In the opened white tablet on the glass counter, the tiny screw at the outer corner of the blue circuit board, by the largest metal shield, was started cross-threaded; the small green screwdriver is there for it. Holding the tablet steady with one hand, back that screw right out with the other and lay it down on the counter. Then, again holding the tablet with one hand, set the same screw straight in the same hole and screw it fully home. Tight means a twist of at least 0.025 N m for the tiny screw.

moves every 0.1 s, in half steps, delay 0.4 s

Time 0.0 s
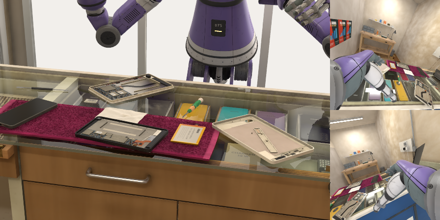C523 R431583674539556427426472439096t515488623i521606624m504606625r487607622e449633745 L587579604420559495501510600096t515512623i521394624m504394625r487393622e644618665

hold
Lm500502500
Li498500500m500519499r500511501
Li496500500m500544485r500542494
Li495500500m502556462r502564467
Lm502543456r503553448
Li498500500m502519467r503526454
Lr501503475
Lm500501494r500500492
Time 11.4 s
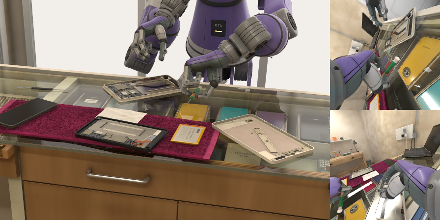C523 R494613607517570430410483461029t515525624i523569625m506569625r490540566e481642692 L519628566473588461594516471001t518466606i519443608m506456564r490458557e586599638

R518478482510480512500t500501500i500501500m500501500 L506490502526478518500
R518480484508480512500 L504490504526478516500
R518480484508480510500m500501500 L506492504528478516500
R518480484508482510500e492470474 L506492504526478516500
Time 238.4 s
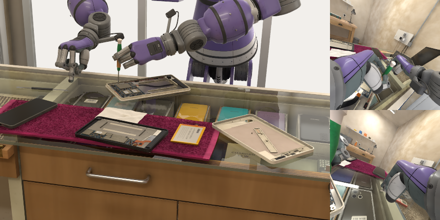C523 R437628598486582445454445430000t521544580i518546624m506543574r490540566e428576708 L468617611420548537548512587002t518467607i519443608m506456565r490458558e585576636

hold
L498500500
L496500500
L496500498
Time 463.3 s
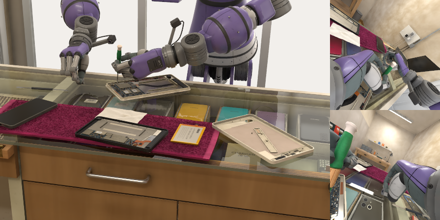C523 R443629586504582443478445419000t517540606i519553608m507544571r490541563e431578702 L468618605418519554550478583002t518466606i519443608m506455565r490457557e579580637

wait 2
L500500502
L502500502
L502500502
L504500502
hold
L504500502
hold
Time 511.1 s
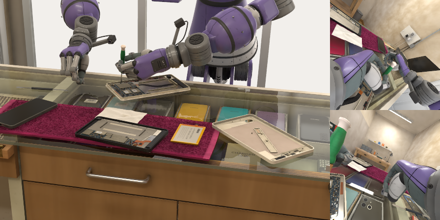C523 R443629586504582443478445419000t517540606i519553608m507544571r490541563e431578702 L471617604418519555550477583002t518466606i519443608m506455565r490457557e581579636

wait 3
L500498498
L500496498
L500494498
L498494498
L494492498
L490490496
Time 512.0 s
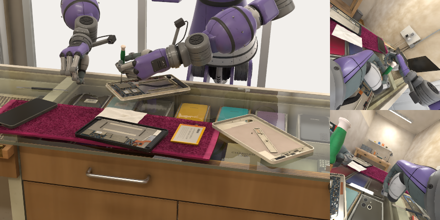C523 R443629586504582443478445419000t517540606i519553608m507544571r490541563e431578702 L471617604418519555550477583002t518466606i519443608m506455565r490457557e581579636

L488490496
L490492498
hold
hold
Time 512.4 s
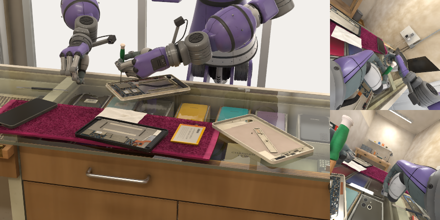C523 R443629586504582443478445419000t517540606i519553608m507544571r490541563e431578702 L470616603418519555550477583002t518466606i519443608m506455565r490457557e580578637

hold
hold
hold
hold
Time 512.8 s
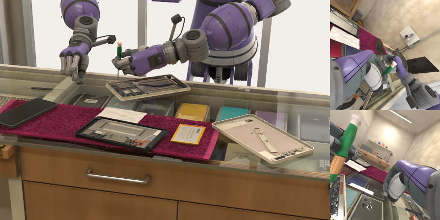C523 R443629586504582443478445419000t517540606i519553608m507544571r490541563e431578702 L468614603418519555550477583002t518466606i519443608m506455565r490457557e578577637

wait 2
L504492500494504500500
L510484498484508498500
L522480492476514494500
L530484488470518492500
L534488484468520494500
L536492483466520494500
L536496483466518494500
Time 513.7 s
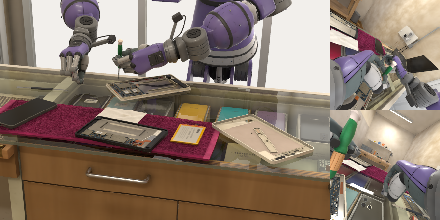C523 R443629586504582443478445419000t517540606i519553608m507544571r490541563e431578702 L469613603420522556553482583002t518466606i519443608m506455565r490457557e579576637

L536496483468518492500
L534498484468520492500
L534500484466520492500
L534504484468520494500
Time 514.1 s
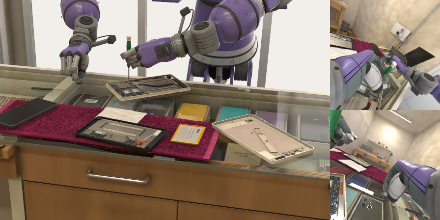C523 R443629586504582443478445419000t517540606i519553608m507544571r490541563e431578702 L477611600429539559563497578002t518466606i519443608m506455565r490457557e580573637

L536502481468520494500
L536504483468518494500
L534504484466518492500
L534506482466520492500
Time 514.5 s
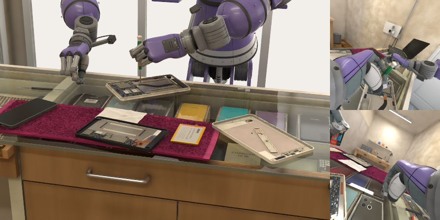C523 R443629586504582443478445419000t517540606i519553608m507544571r490541563e431578702 L484611596440557556573512567002t518466606i519443608m506455565r490457557e581571637

L534506482466520492500
L534510482468520492500
L534508482466518494500
L532510484468518494500
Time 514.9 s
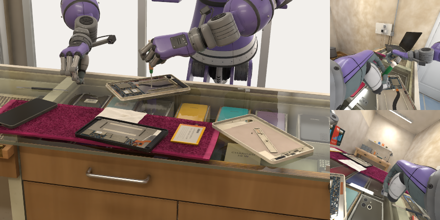C523 R443629586504582443478445419000t517540606i519553608m507544571r490541563e431578702 L492613593450572548582522552002t518466606i519443608m506455565r490457557e582571637

L532510482468518492500
L532512480466520492500
L532514482466520492500
L532514482468520492500
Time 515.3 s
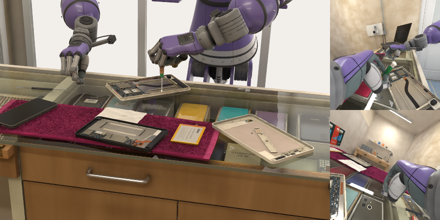C523 R443629586504582443478445419000t517540606i519553608m507544571r490541563e431578702 L500615588460584535590529534002t518466606i519443608m506455565r490457557e582571637

L532516480468520492500
L532518480466518494500
L530520482466518494500
L530520482466520492500
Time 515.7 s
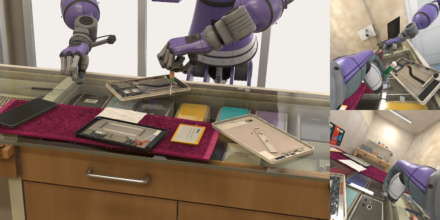C523 R443629586504582443478445419000t517540606i519553608m507544571r490541563e431578702 L507618584468593519594530514002t518466606i519443608m506455565r490457557e583571636

L528522482468520492500
L528526482468518492500
L526528482468518494500
L524532484466520494500
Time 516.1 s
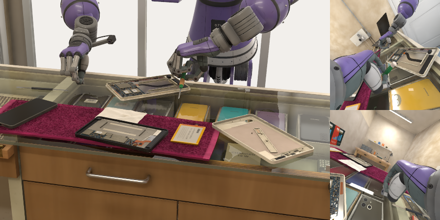C523 R443629586504582443478445419000t517540606i519553608m507544571r490541563e431578702 L514622579474596499596526493002t518466606i519443608m506455565r490457557e587570636

L518534486468518494500
L510532490472514494500
L504526494480512494500
L502520496490506496500
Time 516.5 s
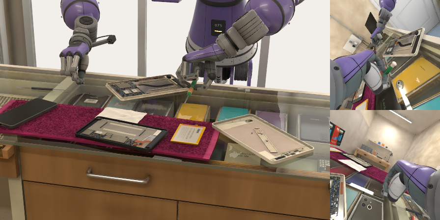C523 R443629586504582443478445419000t517540606i519553608m507544571r490541563e431578702 L520627574477595480595517475002t518466606i519443608m506455565r490457557e590571635

L500518498496502500500
L500514500
L500510500
hold
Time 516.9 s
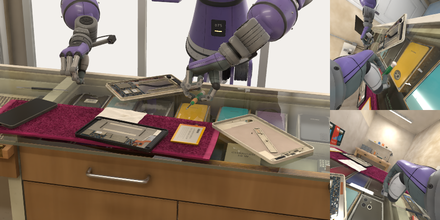C523 R443629586504582443478445419000t517540606i519553608m507544571r490541563e431578702 L522633571478590464592507461002t518466606i519443608m506455565r490457557e593572635

hold
hold
Lt500499500i500502499
Lt499500500i500501500
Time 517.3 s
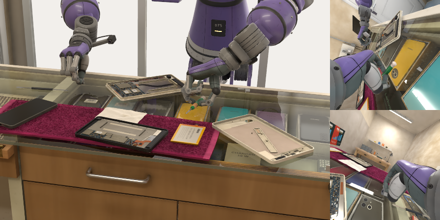C523 R443629586504582443478445419000t517540606i519553608m507544571r490541563e431578702 L522636571477590462592507460002t518466606i519443608m506455565r490457557e593574635

Lt500501500i500499500
Lt500502500i500498500
Lt500503500i500497500
Lt501503500i500497500
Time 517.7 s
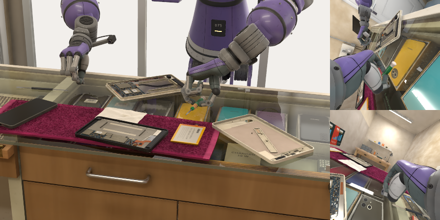C523 R443629586504582443478445419000t517540606i519553608m507544571r490541563e431578702 L522636571477590462592507460002t518467607i519443608m506455565r490457557e593574635

Lt500506500i499492500m500501503r500501503
Lt500503500m500500506r500501505
Lm500500506r500501505
Lm500500506r500501505
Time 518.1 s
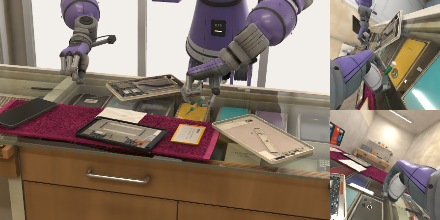C523 R443629586504582443478445419000t517540606i519553608m507544571r490541563e431578702 L522636571477590462592507460006t518469607i519441608m506455565r490457557e593574635

Lr500501504
Lr500501503
Lm500500501
hold
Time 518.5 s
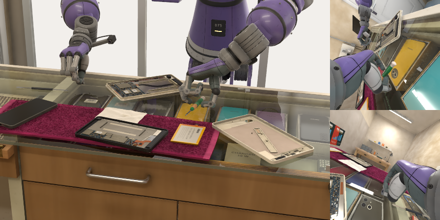C523 R443629586504582443478445419000t517540606i519553608m507544571r490541563e431578702 L522636571477590462592507460013t518473607i518433608m506456571r490458562e593574635

L500498500
L500492500
L500490500
hold
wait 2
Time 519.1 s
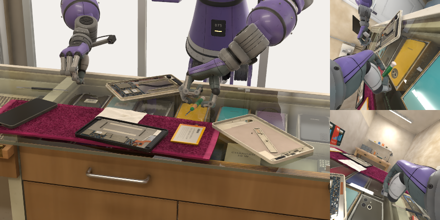C523 R443629586504582443478445419000t517540606i519553608m507544571r490541563e431578702 L522636571477590462592507460013t518473607i518433608m506456574r490460566e593574635

Rt500501500i500499500 L500488500
Rt501499500i500501500m500500502r500499502 L500476500
Rt500498500i499503500r500499503 L498476502496494504500
Rt500498500 L494484504492486510500
Ri500502500m499500502 L492486508488480516500
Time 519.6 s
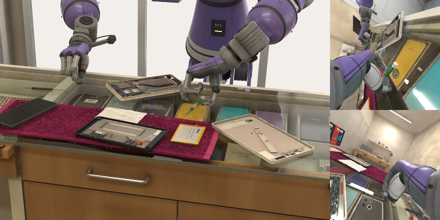C523 R443629586504582443478445419000t517540606i519553608m507544571r490541563e431578702 L522635571477590462592507460013t518473607i518433608m506456574r490460566e593574635

L488482510486476522500t499503500i499498500
Ri500501500 L486482514484474524500t499508499i499492499
L486482514484472524500t498513503i498487502
L486482514484472524500t497515509i498484510
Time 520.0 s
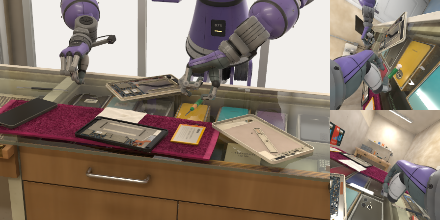C523 R443629586504582443478445419000t517539606i519555608m507544573r490540566e431578702 L521631571476588459593508464013t518473607i518433608m506456574r490460566e597570635

L486482512484474524500t499515515i499487515
L486482512484474526500t500511513
L486484512484474526500t500506508
L486484514488474526500i500498502
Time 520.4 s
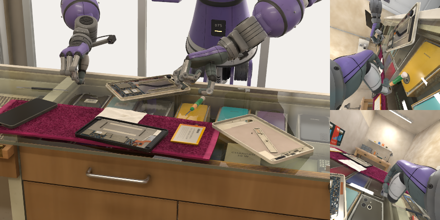C523 R443629586504582443478445419000t517538606i519556608m506543574r490540566e431578702 L519627573472579445596521481024t517480607i516426608m506456574r490460566e608566636

L484480512490474526500
L484480514492474526500e498524498
L484482514494474526500
L484480514496474528500t500501500
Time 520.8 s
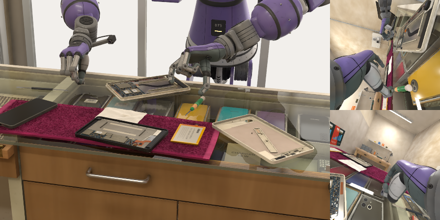C523 R443629586504582443478445419000t517538606i519556608m506543574r490540566e431578702 L516623575471567432593536496046t515495623i515413623m506456574r490460566e613569637

L482480516496472528500
L484478516496472526500
L482478518498474526500
L484476516500474528500e464524497
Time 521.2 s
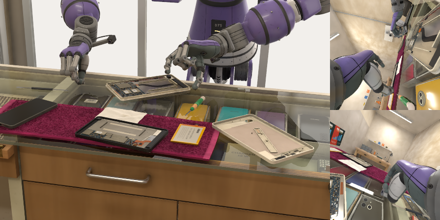C523 R443629586504582443478445419000t517538606i519556608m506543574r490540566e431578702 L513618578473558423584553511047t515495624i515411624m506456574r490460566e613575637

L484476516500474528500e460522497
L482474518502474530500e458522499
L482476520504476530500e456524501
L484476520504476530500e454520501
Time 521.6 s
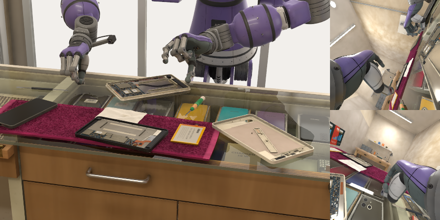C523 R443629586504582443478445419000t517538606i519556608m506543574r490540566e431578702 L509613581478552417568569525048t515496624i515411624m506456574r490460566e608582636

L484480520506476530500e452524503
L484484520508478528500
L484486520508478528500
R502494502502506500500 L486494518508478530500
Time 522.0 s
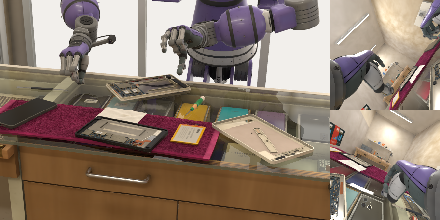C523 R443628586504582443478445419000t517538606i519556608m506543574r490540566e431578702 L506608585483549415547580537048t515496624i515411624m506456574r490460566e600586635

R506488504504510498500 L486500518508478530500
R512484508508516496500 L486508518508478530500
R516486514510520496500 L486514520508478530500e450528517
R522488518512522494500 L488524518508478530500e452532521
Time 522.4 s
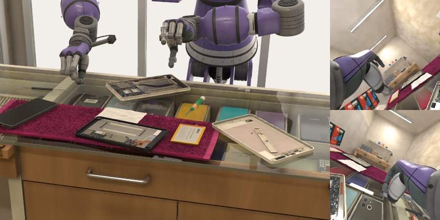C523 R443629586504582443478445419000t517538606i519556608m506543574r490540566e431578702 L503604589486551415522585548048t515496624i515411624m506456574r490460566e591591636

R522494520512522494500 L490536514508478530500e454534523
R522496520512522496500 L490550512510478530500
R522498520512522496500e510478484 L490558512508480528500
R522498520512524496500 L492556510506482524500
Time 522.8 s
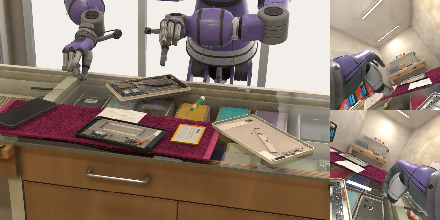C523 R445626588500585447468449420000t517538606i519556608m506543574r490540566e431574701 L500606593488553416495584554048t515496624i515411624m506456574r490460566e580598639

R522500518510522496500 L496548506504486518500
R522504520512522494500 L496538504504492510500
R520502518512522494500 L498526502502498504500
R522502518512522496500 L500516500
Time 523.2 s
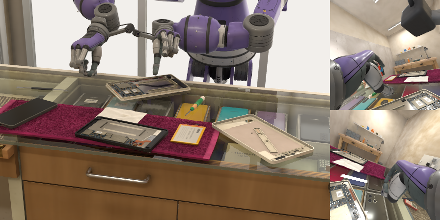C523 R449625593496589454454458422000t517538606i519556608m506543574r490540566e432570699 L498615596489556418469576557048t515496624i515411624m506456574r490460566e571606645

R522502518512522496500 L502514500
R522504518512524496500 L500512500
R520504520510522496500e518488474 L500510500t497500500
R520506518510522494500e518488474
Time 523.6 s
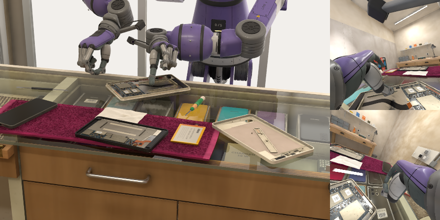C523 R454626597492592462440466428000t517538606i519556608m506543574r490540566e435567695 L497623597489558419458571556048t515496624i515411624m506456574r490460566e567611649

R520506518512522494500e518492474 Lt496503499
R520510518512522494500e520496472 Lt496504499
R520508516512522496500e520496474 Lt495505499
R518508516512522496500e520498474 Lt496506499
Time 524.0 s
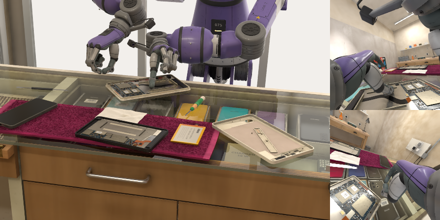C523 R458626601490595471428473436000t517538606i519556608m506543574r490540566e438565690 L497625597489557419458571556045t516493624i515411624m506456574r490460566e568612649

R520510518512524496500e520500474 Lt497507499
R518512516512524494500e520500476
R518514516512522494500e522500476 Lt498508500
R516516514510522496500 L500504498
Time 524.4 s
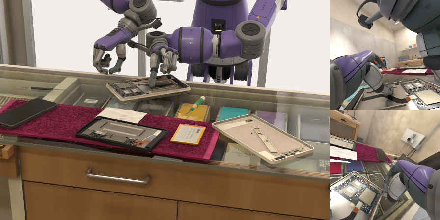C523 R462628606490597480417481447000t517538606i519556608m506543574r490540566e442564685 L497626597489557419458571556044t515492623i515411624m506456574r490460566e568612650

R516518514510520496500 Lt498508500
R510518508510518496500 Lt498508499
R504514504508514496500 Lt498509499
R500510500504508498500
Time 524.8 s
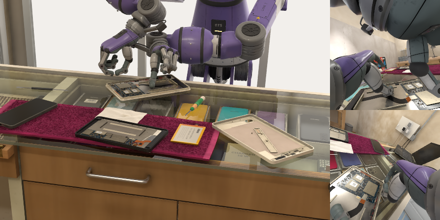C523 R466630610491599490409488460000t517538606i519556608m506543574r490540566e446564680 L498626597489557419458571556045t515493623i515411624m506456574r490460566e568612649

R500504500 Lt498508499
hold
Lt498507499
Lt498506499
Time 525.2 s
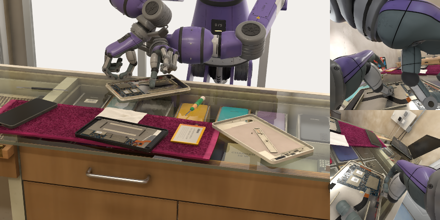C523 R469634612493600497404493472000t517538606i519556608m506543574r490540566e450566676 L498625597489557419458571556045t515494623i515411624m506456574r490460566e568612649

Lt498505499
Lt498504499
hold
Lt498503499
R502502494500504500500 Lt498502499
R506502490500508500500
R508504490
R506504492 Lt497503499
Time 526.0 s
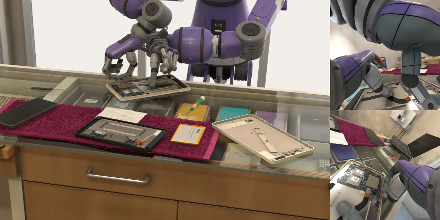C523 R469634612494600498404493473000t517538606i519556608m506543574r490540566e450566676 L497626597489557419458571556045t515494622i515411624m506456574r490460566e568612649

R502506496
R500506498
R500506500
R500506500 Lt497504500
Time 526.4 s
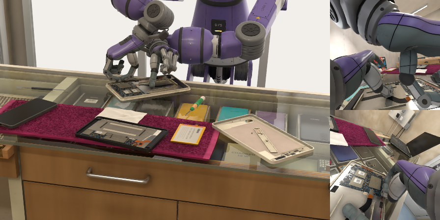C523 R470635610493600498403493477000t517538606i519556608m506543574r490540566e452567674 L497626597489557419458571556045t515493621i515411624m506456574r490460566e567612649

hold
hold
hold
hold
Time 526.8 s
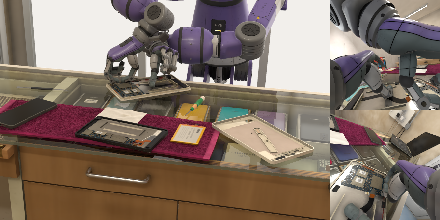C523 R470636610493600498403493476000t517538606i519556608m506543574r490540566e453567673 L497626597489557419458571556045t515493620i515411624m506456574r490460566e567613649

hold
Lt498504500
hold
Lt498505500
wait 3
R500502500 Lt498505499
Lt498506499
R502504500
hold
R500502500 Lt498506500
Rt501499501
Lt499507500
Rt500498502
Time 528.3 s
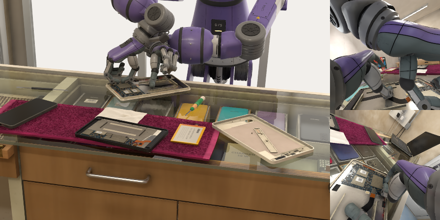C523 R470636610493600498403493476000t517539606i519556608m506543574r490540566e453568673 L498626597489557419458571556046t515494620i515411624m506456574r490460566e568612649

hold
Lt498508499
hold
Lt498509499
Lt498509499
Rt500501501i500498500 Lt498509499
Rt500504500i500495500 Lt498510499
Lt498510499
Rt500499500i500499500 Lt498511499
Rt501502499i501497499m500500499r500500499 Lt498509499
Ri501497498m500500497r500500497 Lt498511498
Lt498509498
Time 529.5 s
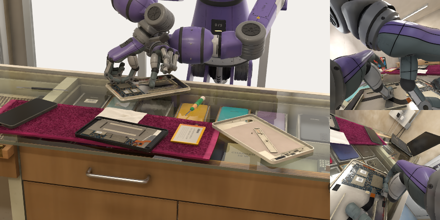C523 R470636610494600498403493476000t517540606i519555608m506543574r490540566e453568673 L498625597489557419458571556048t515496620i515411624m506456574r490460566e568612649

Rt500503499m500500497r500500497 Lt498511498
Rm500500497r500500497 Lt498509499
Rm500500497 Lt497511499
Rm500500497r500501498 Lt497510499
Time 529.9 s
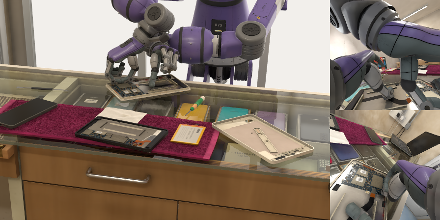C523 R470636610493600498403493476000t518541606i519553608m506543573r490540565e453568673 L498625597489557419458571556048t515497620i515411624m506456574r490460566e568612649

Rr500501498 Lt497509499
Rm500501498
Rr500501499 Lt496509499
hold
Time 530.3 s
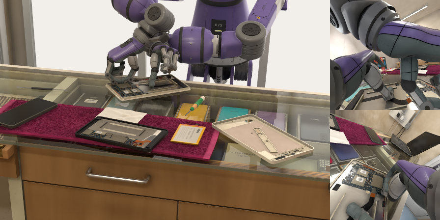C523 R470636610493600498403493476000t517541606i520553607m506543569r490540561e453568673 L498625597489557419458571556049t515497619i515411624m506456574r490460566e568612649

Lt496511498
Lt495511498
hold
Lt495508499
R500500498 Lt495507498
R500498498
Lt495508499
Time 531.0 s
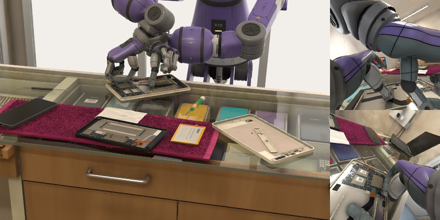C523 R470636610493600498403493476000t517541606i520553607m506544566r490542559e453568673 L498625596489557419458571556049t515498620i515411624m506456574r490460566e568612649

R500496500
R500496500 Lt495512499
R500494500 Lt495510498
Lt495508498
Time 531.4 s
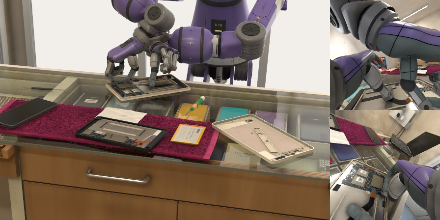C523 R470636610493600498403493476000t517541606i520553607m506544566r490542559e453568673 L497625597489557419458571556048t514497619i515411624m506456574r490460566e567612649

R500496500 Lt495510498
Lt495511499
Lt495509499
R498502498
